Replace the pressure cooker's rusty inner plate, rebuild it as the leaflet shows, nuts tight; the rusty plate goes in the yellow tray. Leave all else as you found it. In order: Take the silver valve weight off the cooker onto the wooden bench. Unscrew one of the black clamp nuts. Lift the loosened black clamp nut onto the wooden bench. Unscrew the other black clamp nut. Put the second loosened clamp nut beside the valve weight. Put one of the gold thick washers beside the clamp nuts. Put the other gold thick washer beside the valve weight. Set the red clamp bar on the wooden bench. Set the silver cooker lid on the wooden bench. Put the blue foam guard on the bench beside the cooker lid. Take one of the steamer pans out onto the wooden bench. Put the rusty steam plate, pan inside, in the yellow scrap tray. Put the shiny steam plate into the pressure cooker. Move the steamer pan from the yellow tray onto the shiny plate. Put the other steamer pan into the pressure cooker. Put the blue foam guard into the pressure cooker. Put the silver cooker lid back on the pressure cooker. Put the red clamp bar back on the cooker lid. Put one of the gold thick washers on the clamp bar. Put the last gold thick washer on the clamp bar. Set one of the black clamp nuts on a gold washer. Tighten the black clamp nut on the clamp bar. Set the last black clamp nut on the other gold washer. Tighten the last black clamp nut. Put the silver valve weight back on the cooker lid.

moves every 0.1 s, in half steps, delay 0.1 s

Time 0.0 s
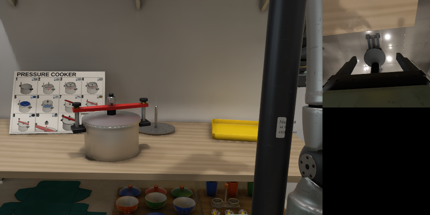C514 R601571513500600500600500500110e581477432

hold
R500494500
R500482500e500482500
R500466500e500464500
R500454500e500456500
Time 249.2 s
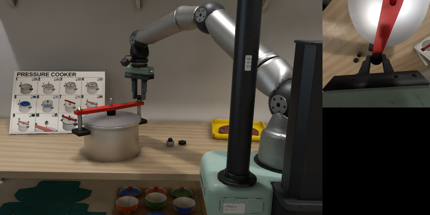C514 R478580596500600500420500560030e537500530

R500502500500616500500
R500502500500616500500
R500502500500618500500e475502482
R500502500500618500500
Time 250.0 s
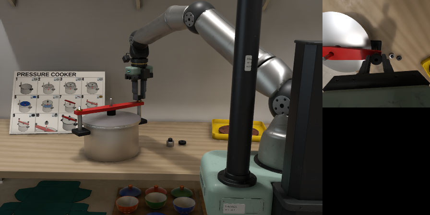C514 R478580596500600500576500566030e528501523

R500502500500616500500
R500500500500618500500
R500500500500618500500
R500500500500616500500e477508484
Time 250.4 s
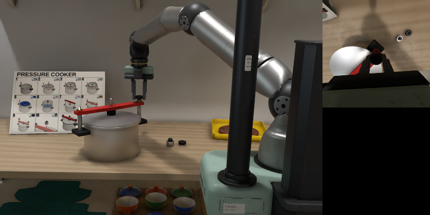C514 R478580596500600500598500482030e525502521

R500500500500616500500
R500500500500618500500
R500500500500618500500
R500500500500616500500
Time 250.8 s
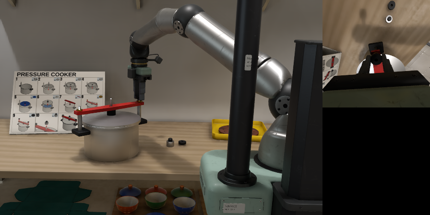C514 R478580596500600500548500412030e520503518

R500500500500608500500
R500500500500566500500
R500500500500522500500
R500500500500504500500
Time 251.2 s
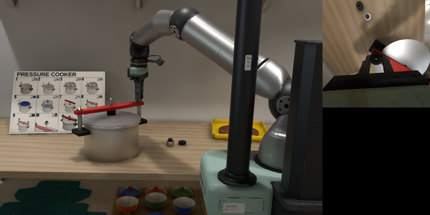C514 R478580596500600500477500403030e518505516

hold
R500500500500500500510
hold
hold
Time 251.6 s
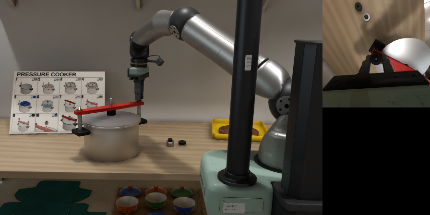C514 R478580596500600500475500403039e517505516

hold
R500500500500492500500
R500500500500452500500
R501500501500406500500
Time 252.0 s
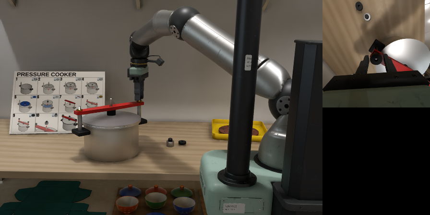C514 R478580595500600500483500401040e518505516

R500500500500386500500e512494508
R500500500500384500500
R499500499500384500500
R501500501500384500500
